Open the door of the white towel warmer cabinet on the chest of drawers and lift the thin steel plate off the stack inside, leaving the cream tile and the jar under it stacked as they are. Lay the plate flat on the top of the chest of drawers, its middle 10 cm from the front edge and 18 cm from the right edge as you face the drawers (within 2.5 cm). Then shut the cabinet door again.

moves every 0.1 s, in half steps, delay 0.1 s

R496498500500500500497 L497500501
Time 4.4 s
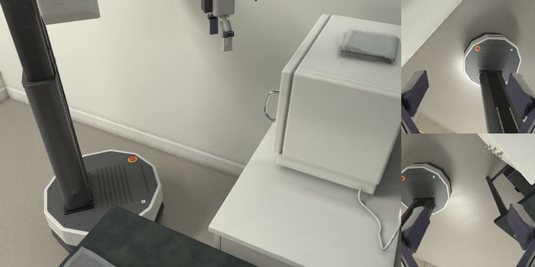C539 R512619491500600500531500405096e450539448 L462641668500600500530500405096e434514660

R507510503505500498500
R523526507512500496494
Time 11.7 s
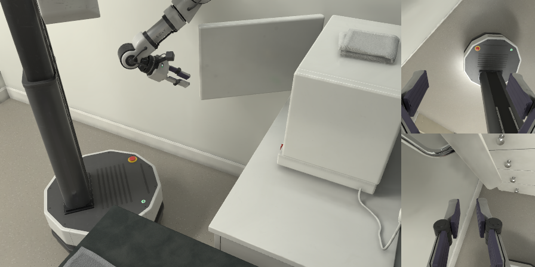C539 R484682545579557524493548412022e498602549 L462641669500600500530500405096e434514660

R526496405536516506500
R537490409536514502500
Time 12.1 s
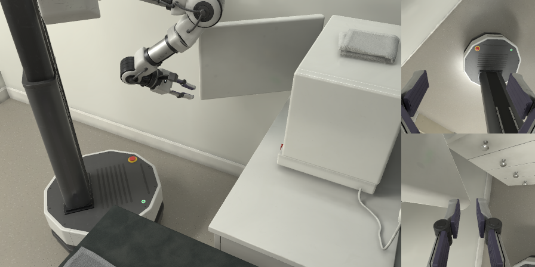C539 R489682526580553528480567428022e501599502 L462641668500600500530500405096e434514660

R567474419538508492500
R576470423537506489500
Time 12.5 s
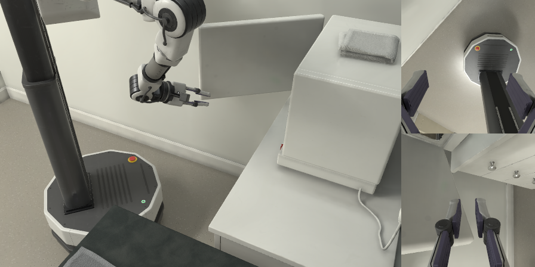C539 R502678509584540536481585450019e485588464 L462641668500600500530500405096e434514660

R584464430536504484500
R584464430536504486497
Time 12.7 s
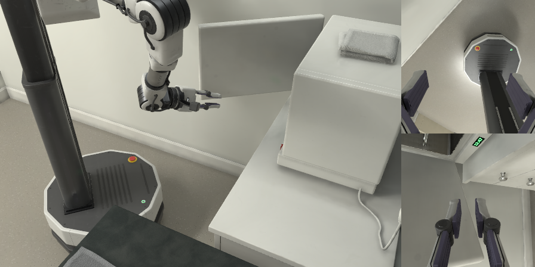C539 R511674502587531539485591462019e477585455 L462641668500600500530500405096e434514660

R584464430536504484500
R582464432535504484500
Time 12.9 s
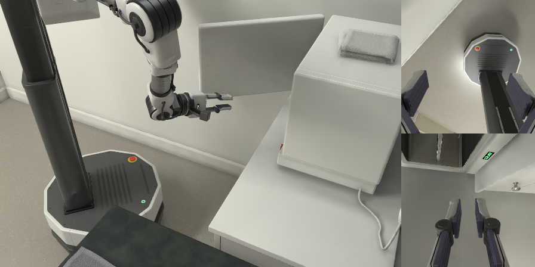C539 R520671495588522541489596474016e474584452 L462641668500600500530500405096e434514660

R577466438532504485500
R563470452526504489500
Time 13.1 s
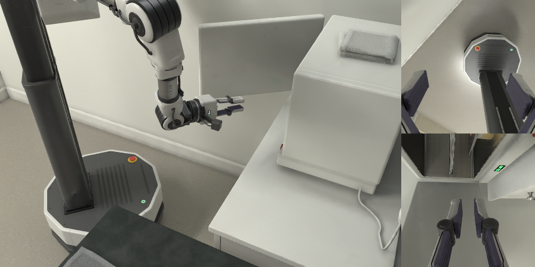C539 R528668488590512543494599486016e475584453 L462641668500600500530500405096e434514660

R544478466518504492500
R522486483510504496500
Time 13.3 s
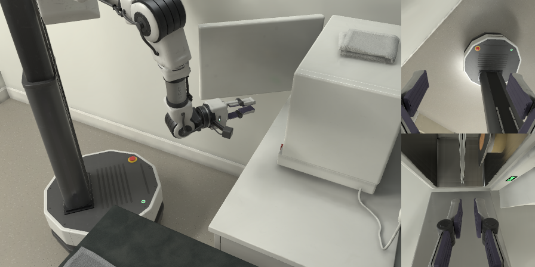C539 R535666482590504543498600495016e477585455 L463641668500600500530500405096e434514660

hold
R499494502501502498500
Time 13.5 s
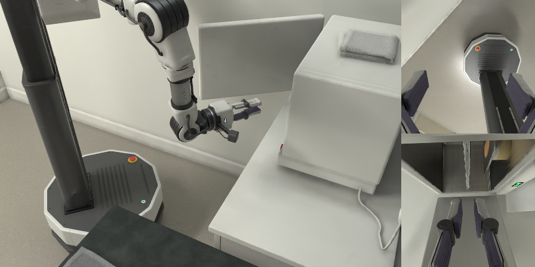C539 R538664480591501542499600500016e478586456 L463641668500600500530500405096e434514660

hold
hold
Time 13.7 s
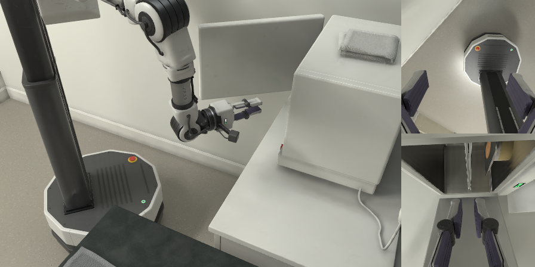C539 R538664480591500542500600500016e478586456 L462641668500600500530500405096e434514660

R510506502500506500500
R523514501500514500500
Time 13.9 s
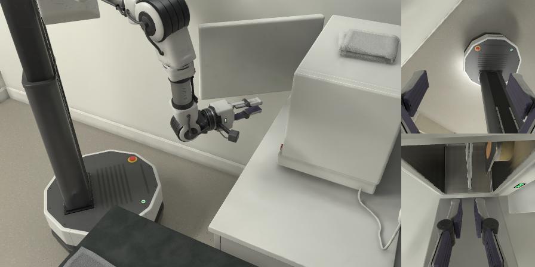C539 R538664480591500541500600500016e479586458 L462641668500600500530500405096e434514660

R540524503500522500500
R552532504500528500500
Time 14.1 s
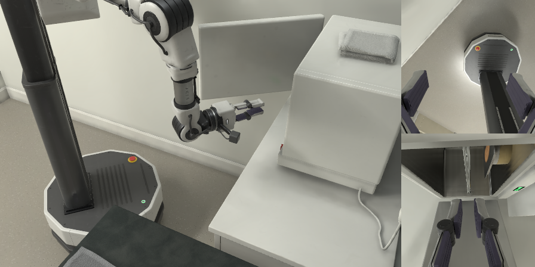C539 R540666480592500538500600500016e482587460 L462641668500600500530500405096e434514660

R561538505500532500500
R561538505500534500500
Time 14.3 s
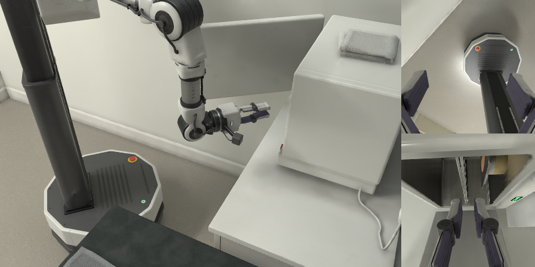C539 R547670480596500527500600500016e490593472 L463641668500600500530500405096e434514660

R557536503500534500500
R552530504500530500500
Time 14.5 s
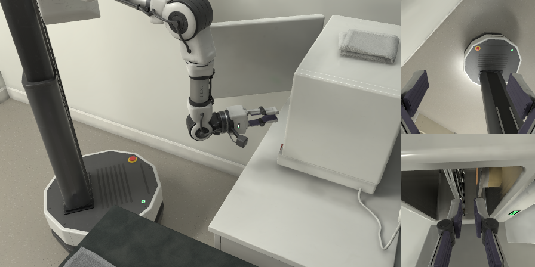C539 R552673480598500519500600500016e492595477 L463641668500600500530500405096e434514660

R546518503500520500500
R535506503500512500500
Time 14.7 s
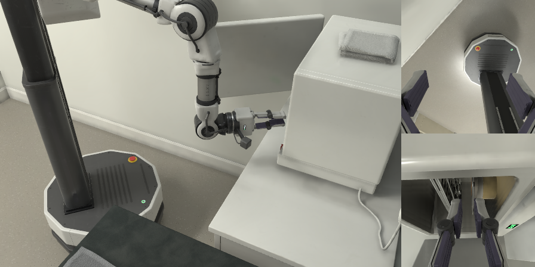C539 R558677480600500509500600500016e495599485 L463641668500600500530500405096e434514659

R521498502
hold
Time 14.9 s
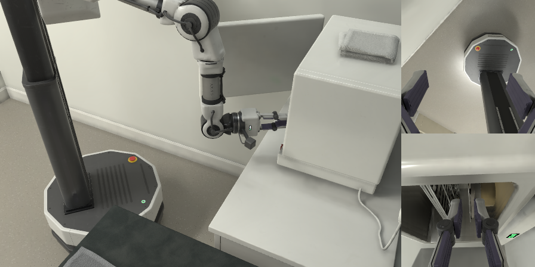C539 R562678480600500505500600500016e496601488 L463641668500600500530500405096e434514659

hold
hold
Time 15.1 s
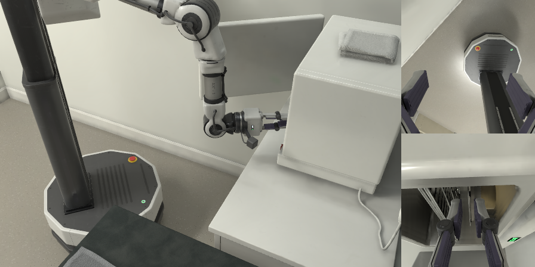C539 R563678480600500504500600500016e497601489 L462641668500600500530500405096e434514659

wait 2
R497496503
R495494502
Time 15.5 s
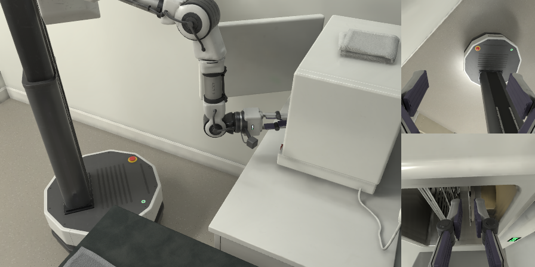C539 R563678480600500504500600500016e497601489 L462641668500600500530500405096e434514660

hold
hold
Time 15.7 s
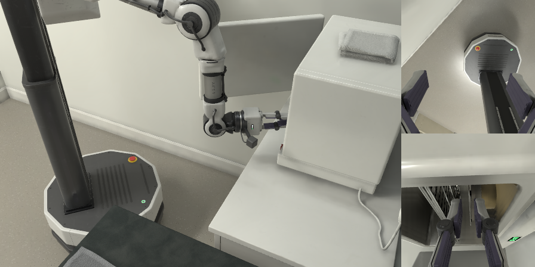C539 R563678480600500504500600500016e497600489 L462641668500600500530500405096e434514659

hold
R508498501
R519498501500498500500
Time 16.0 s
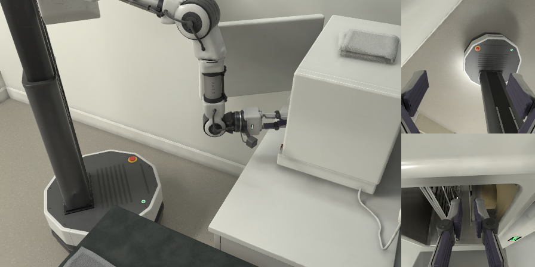C539 R563678480600500504500600500016e497600489 L462641668500600500530500405096e434514659

R527498502
R525500502
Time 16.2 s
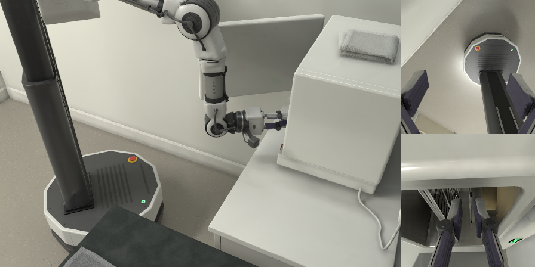C539 R565678480600500504500600500016e497601489 L462641668500600500530500405096e434514659

R523498501
R521498502
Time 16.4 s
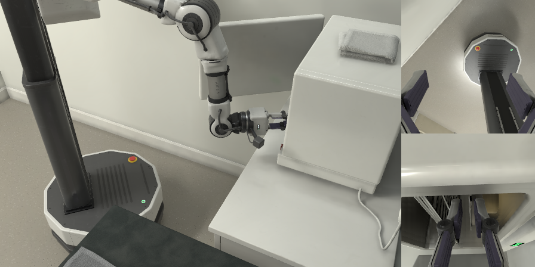C539 R568678480600500505500600500016e497602490 L463641668500600500530500405096e434514660

R512498503
hold
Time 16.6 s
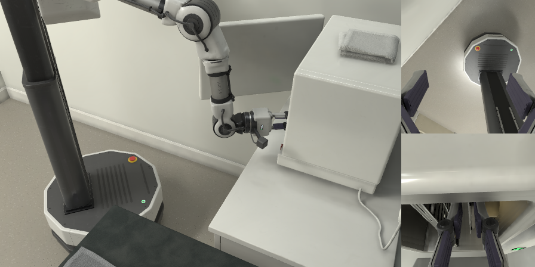C539 R571678480600500505500600500016e497603492 L462641668500600500530500405096e434514659

R497496501
R497496501500500500484
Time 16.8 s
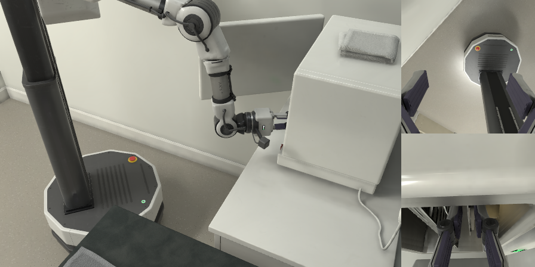C539 R571678480600500505500600500016e497603492 L462641668500600500530500405096e434514659

R497496501
hold
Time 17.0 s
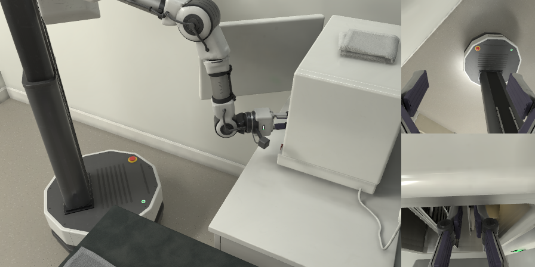C539 R571678480600500505500600500004e497603491 L462641668500600500530500405096e434514660

hold
R497494501
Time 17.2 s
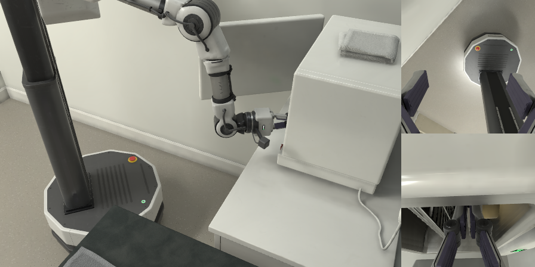C539 R571678480600500505500600500004e497603491 L462641668500600500530500405096e434514660

R496488500
R491482501501500498500
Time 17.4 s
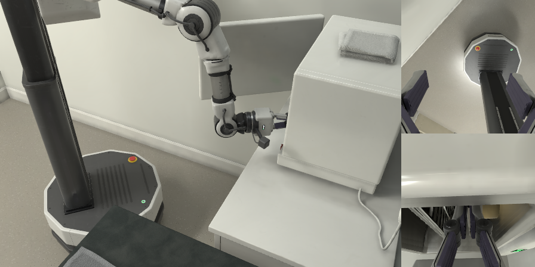C539 R571678480600501505499600500004e497602491 L463641668500600500530500405096e434514660

R489480500501500496500
R489480500
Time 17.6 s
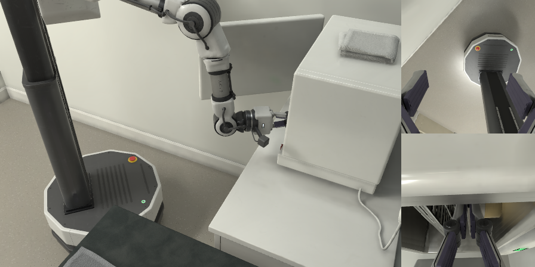C539 R570677480600500505500600501004e497601491 L463641668500600500530500405096e434514660

hold
hold
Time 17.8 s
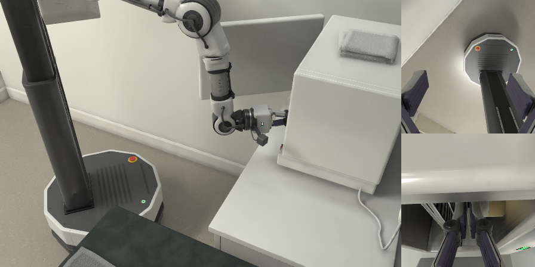C539 R569675480600500505500600501004e497599489 L462641668500600500530500405096e434514660

R497496501500500496500
hold
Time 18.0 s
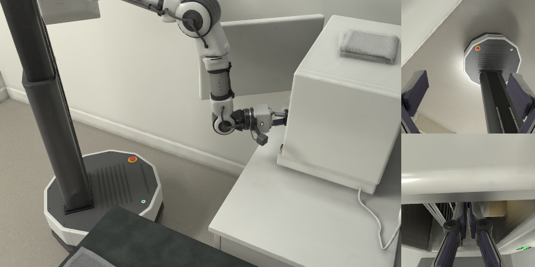C539 R569675480600499505501600501004e497599489 L462641668500600500530500405096e434514660

hold
hold
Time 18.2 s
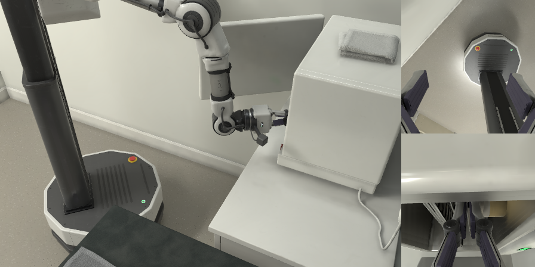C539 R569675480600498505502600501004e497600490 L463641668500600500530500405096e434514660

R477494510501498498500
R452494522
R426494533500496500500
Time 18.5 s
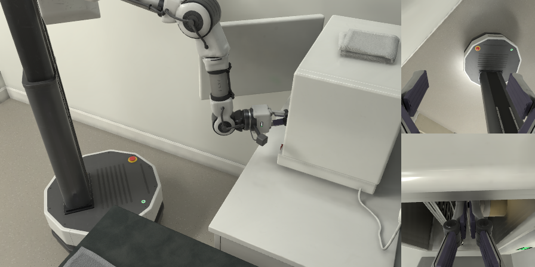C539 R568675481600498505502600501004e497599490 L463641668500600500530500405096e434514660

R411494540501494498500
R401494542501492498500
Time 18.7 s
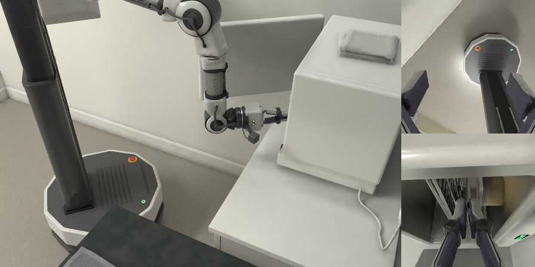C539 R562675484600499506501600501004e497597489 L463641668500600500530500405096e434514660

R396498540501492498500
R396502518501492498500
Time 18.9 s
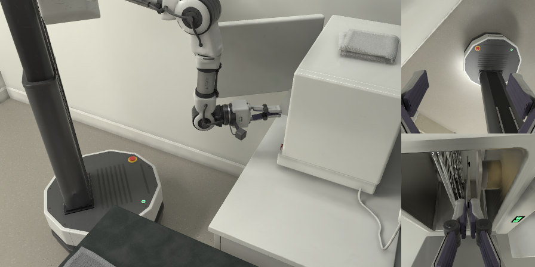C539 R552674488600499508501600501004e497596488 L462641668500600500530500405096e434514660

R397508493501492498500
R410514455501490498500
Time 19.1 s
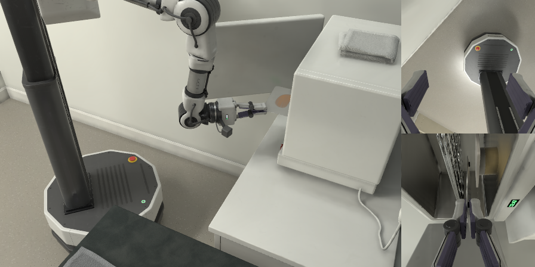C539 R541675491599499510501600501004e496597486 L462641668500600500530500405096e434514659

R425518424499490497500
R436522403499490497500
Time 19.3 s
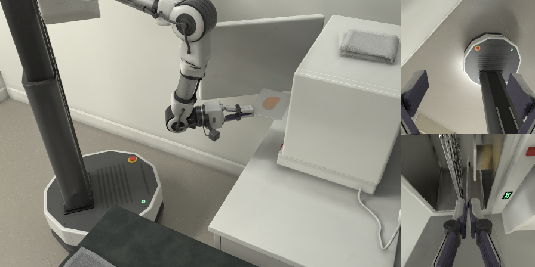C539 R532676487599499514501600501004e493600480 L462641668500600500530500405096e434514659

R440524398500492500500
R443522401500494500500
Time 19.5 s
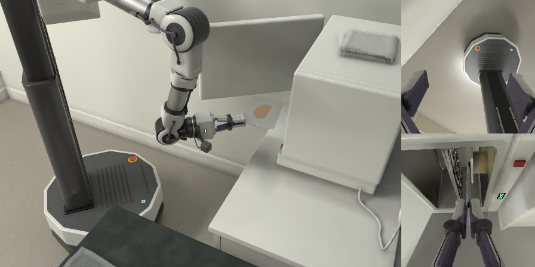C539 R526679478598498518502600501004e488603472 L462641668500600500530500405096e434514660

R444522404500494500500
R448528406501498498500
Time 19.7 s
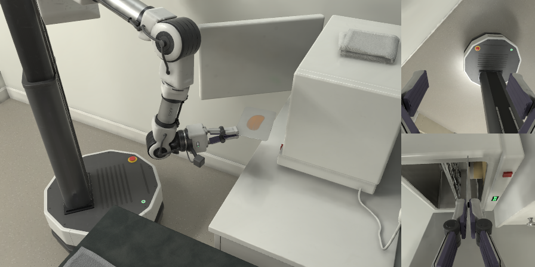C539 R520681467598498521501600501004e483606466 L462641668500600500530500405096e434514660

R452538410501504498500
R463556425500518500500
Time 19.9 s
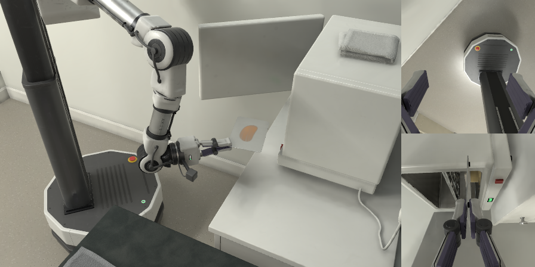C539 R514685455597498523502600501004e477615463 L462641668500600500530500405096e434514660

R477570443500530500500
R490576461500538500500
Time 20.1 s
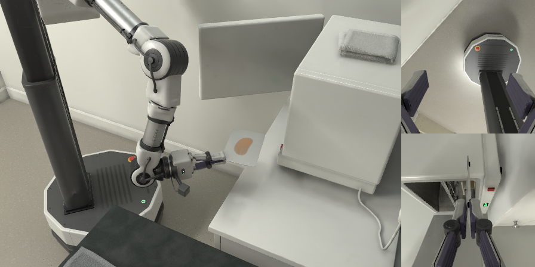C539 R511690449598498519502600501004e476619465 L462641668500600500530500405096e434514660

R497576475500540500500
R500566485500536500500
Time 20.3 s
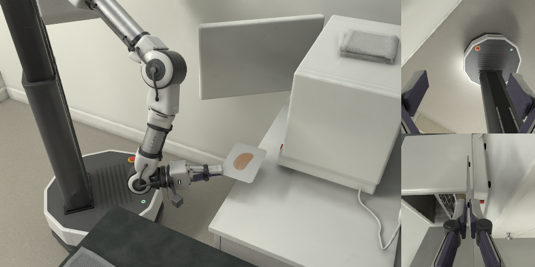C539 R510700443600498504502600500004e474633474 L463641668500600500530500405096e434514660

R497556490501528498500
R498542495503516499500
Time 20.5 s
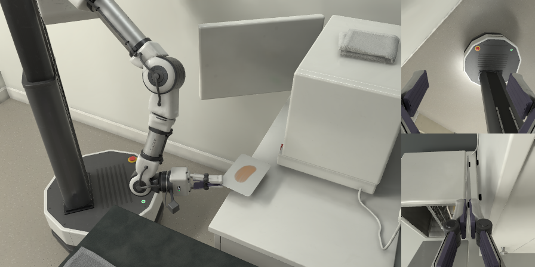C539 R510705442600498494502600500004e473636476 L463641668500600500530500405096e434514660

R497530501
R497516503500504500500
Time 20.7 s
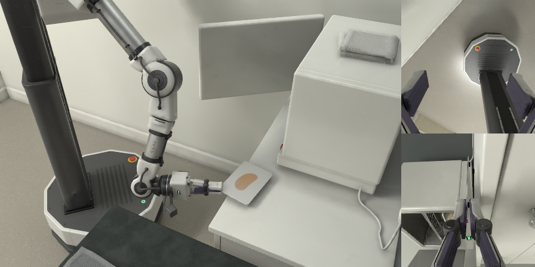C539 R510710441599498488502600501004e471641480 L463641668500600500530500405096e434514660

R497506503500502500518
hold
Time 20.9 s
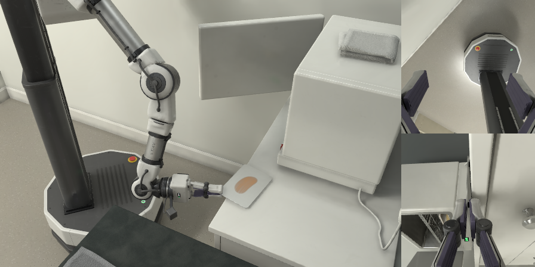C539 R510712441599498487502600501004e470643481 L462641668500600500530500405096e434514660

hold
hold
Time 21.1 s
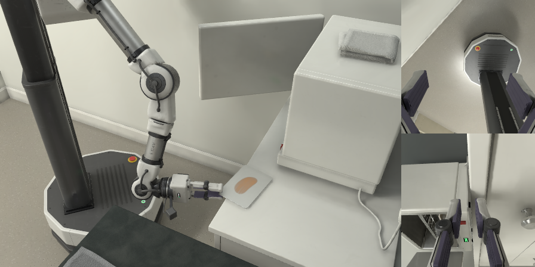C539 R510712441599498487502600501024e470643481 L462641668500600500530500405096e434514660

R495498502
R477496504
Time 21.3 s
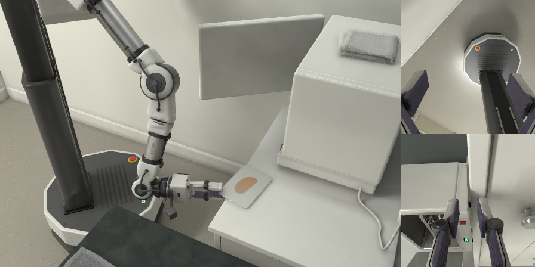C539 R510712441599498487502600501024e470643481 L462641668500600500530500405096e434514660

R462496508499500502500
R468488520499500513500
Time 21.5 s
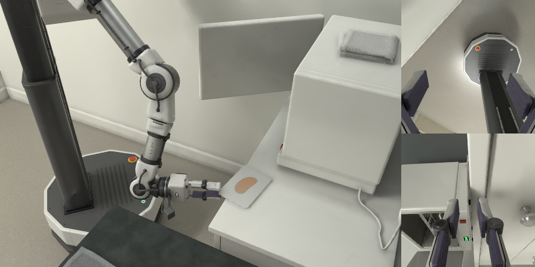C539 R506712442599499487501600501024e470643481 L463641668500600500530500405096e434514660

R487478532502500522500
R511468541503500531500
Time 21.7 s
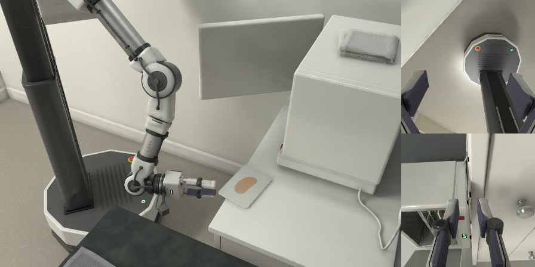C539 R504711444599504487496600501024e471642481 L462641668500600500530500405096e434514660

R527466545504498534500
R539474531502498527500
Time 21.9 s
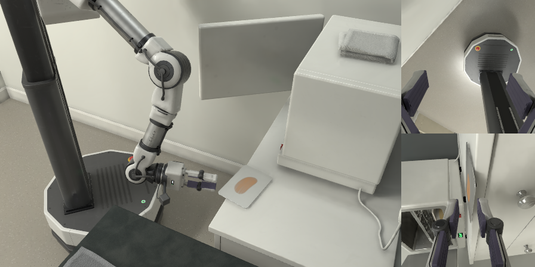C539 R506708448598515486485599502024e478632479 L462641668500600500530500405096e434514660

R546484510501498518500
R549492490
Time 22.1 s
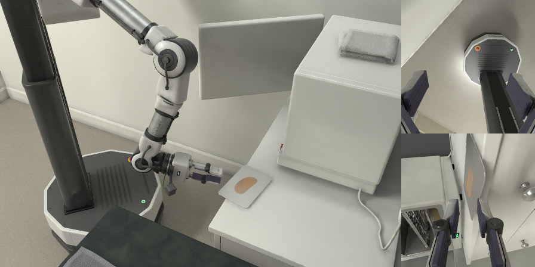C539 R511706451596524486477597503024e482622475 L463641668500600500530500405096e434514660

R552496478
R554500474
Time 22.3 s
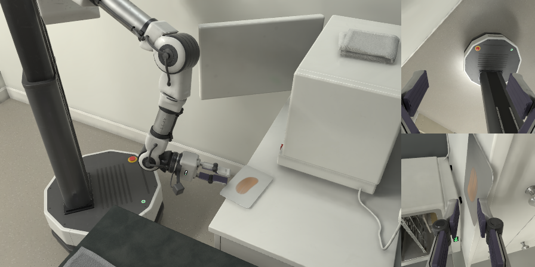C539 R517705448596526487474597503024e483617473 L462641668500600500530500405096e434514660

R554500474
R546498477
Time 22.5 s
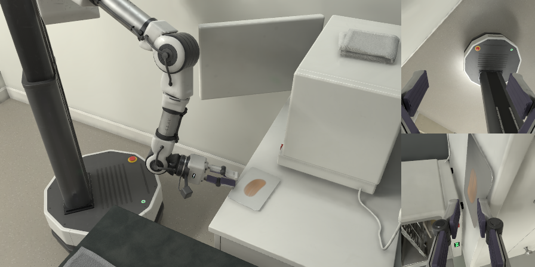C539 R521706446596526487475597503024e483617473 L462641668500600500530500405096e434514660

R538498481
R522498489
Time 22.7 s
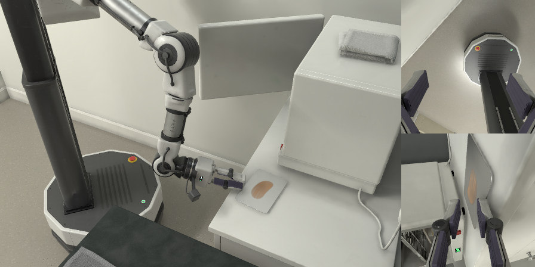C539 R526706444596526488474597503024e483617473 L463641668500600500530500405096e434514660

hold
hold
